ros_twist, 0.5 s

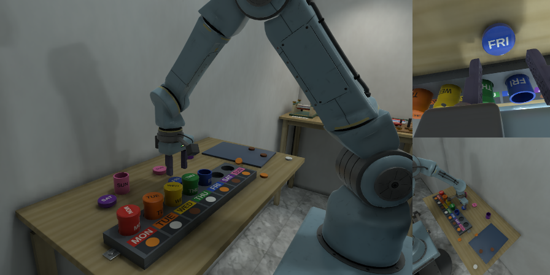R 513 104 57, 0 0 -100, 1 -100 0, 51. Base. Camera 73 586 343, 54 -79 -28, -82 -57 3

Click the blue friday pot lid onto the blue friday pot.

twist: {linear: {x: 0.009, y: 0.000, z: -0.038}, angular: {x: 0.00, y: 0.00, z: 0.00}}
gripper: {position: 0.051}
cmd_vel: {linear: {x: 0.000, y: 0.000}, angular: {z: 0.000}}
